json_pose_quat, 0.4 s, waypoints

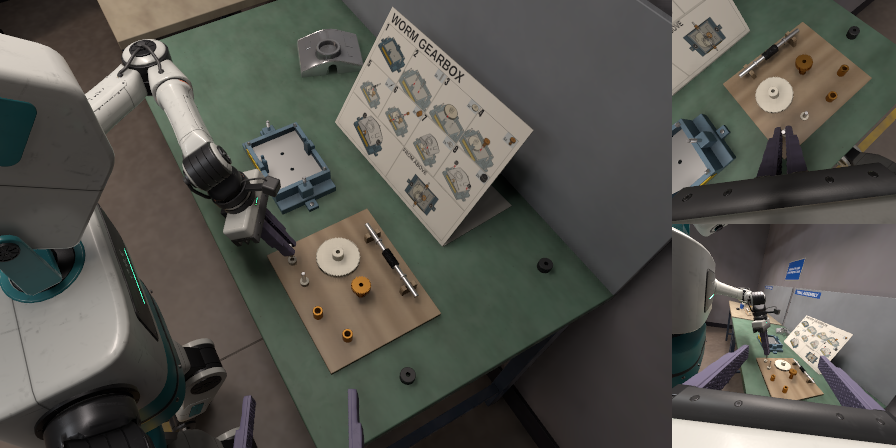R 280 -266 234, 47 87 -12, 88 -45 14, 128. L 398 60 58, 34 -23 -91, -55 -83 0, 7. Base. Camera 250 -445 936, 25 48 -84, 88 -48 -2
{"right": {"position": [0.280, -0.266, 0.234], "rotation": [0.299, -0.613, -0.428, -0.593], "gripper": 0.128}, "left": {"position": [0.398, 0.060, 0.058], "rotation": [0.061, 0.936, -0.282, 0.199], "gripper": 0.007}, "base": [0.000, 0.000, 0.000]}

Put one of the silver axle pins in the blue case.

{"left": {"position": [0.419, 0.110, 0.116], "rotation": [0.048, 0.953, -0.219, 0.205], "gripper": 0.000}}
